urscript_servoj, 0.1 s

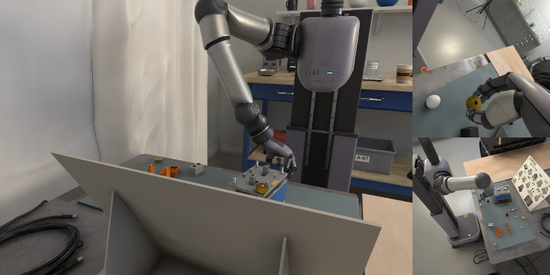R joints 114 28 20 118 10 -16 -129, 326 -61 791, 0 0 -100, -26 96 0, 18, tips 13 25 104, 20 56 105, 5 55 105, -8 35 48. Torso joints 776. Base. Camera 1099 101 1146, -85 -43 -31, -45 89 0
servoj([1.9820, 0.4971, 0.3428, 2.0579, 0.1741, -0.2706, -2.2479])
rq_move(197)
set_thumb([0.013, 0.025, 0.104])
set_index([0.020, 0.056, 0.105])
set_middle([0.005, 0.055, 0.105])
set_ring([-0.008, 0.035, 0.048])
set_torso([0.776])
set_base([0.000, 0.000, 0.0000])

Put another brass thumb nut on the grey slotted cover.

servoj([2.1264, 0.3681, 0.3117, 1.9304, 0.1057, -0.6209, -2.2751])
rq_move(246)
set_thumb([0.013, 0.036, 0.101])
set_index([0.019, 0.049, 0.103])
set_middle([0.005, 0.050, 0.103])
set_ring([-0.008, 0.036, 0.047])
set_base([0.000, 0.000, 0.0002])
